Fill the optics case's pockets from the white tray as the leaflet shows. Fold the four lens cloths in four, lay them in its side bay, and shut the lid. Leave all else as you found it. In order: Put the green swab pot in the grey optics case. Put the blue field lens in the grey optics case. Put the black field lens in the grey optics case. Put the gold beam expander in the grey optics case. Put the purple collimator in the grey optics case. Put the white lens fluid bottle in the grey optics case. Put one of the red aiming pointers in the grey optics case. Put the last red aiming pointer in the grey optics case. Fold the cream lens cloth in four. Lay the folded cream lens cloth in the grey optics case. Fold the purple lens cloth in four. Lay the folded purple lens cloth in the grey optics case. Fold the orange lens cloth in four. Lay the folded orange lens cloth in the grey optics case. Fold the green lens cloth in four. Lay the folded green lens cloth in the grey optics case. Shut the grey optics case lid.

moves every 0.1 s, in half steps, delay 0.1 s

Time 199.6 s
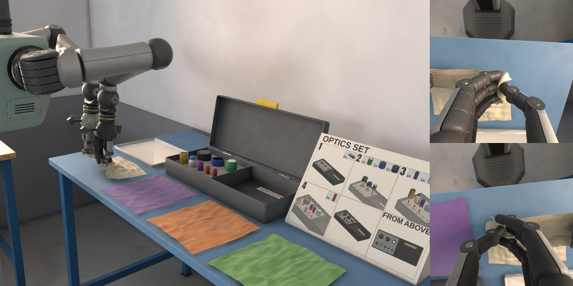C519 R402646642489599492437500578000t500498642i523499643m500514649r477499643e456543600 L379645673489599491437500578000t500505642i523490646m500488647r477493645e334541718

R529480518493500508500 L520480523495502506500t500497499
R529480521493500508500e497488500 L520482525495502509500
R527482519493500508500e497484500 L520484525495500509500
R528484516492500506500t500509495 L520484525495500509500t500497499i500504499
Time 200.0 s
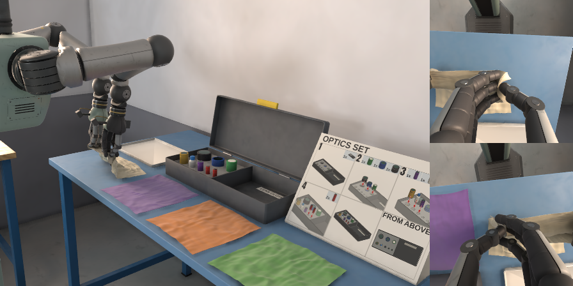C519 R408641647483598487437499578000t500499642i523499643m500515649r477499643e456540599 L384641678484598486438501578000t500505643i523489646m500488647r477493645e336539717

R523486513494500505500r500499500 L516486521496500508500r500501500
R516492508495500504500 L508490514
R510496500 L502496506t500497499
R505498496i500499500m500482494
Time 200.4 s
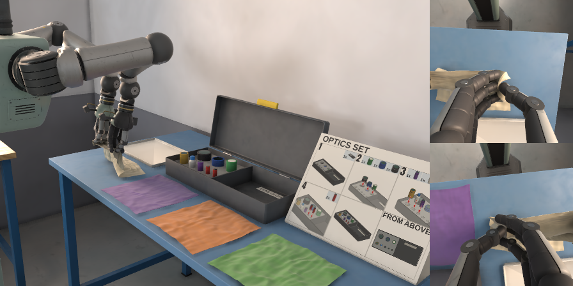C519 R411639650479596484437499578000t500499642i523499643m500516649r477498643e455539600 L387639681480597484438501578000t500505643i523488647m500487647r477493645e338538716

hold
L496500501i500506498
Lt500497498
Rt500508496m500481493
R503502498 L498502501500500503500
R505504504498500501500 L504504505498500504500
